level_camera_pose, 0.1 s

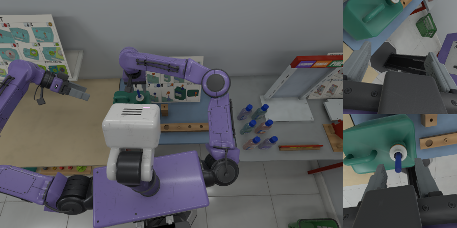R -159 766 507, 0 100 1, 100 0 4, 50. L -369 686 434, 74 67 -1, 49 -55 -68, 94. Base. Camera 1096, 0 90 44, 100 0 0
R460691377500600501600500504050 L408671358574567499549445432094 B500500500

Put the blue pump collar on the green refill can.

R472686379500600500600500504050
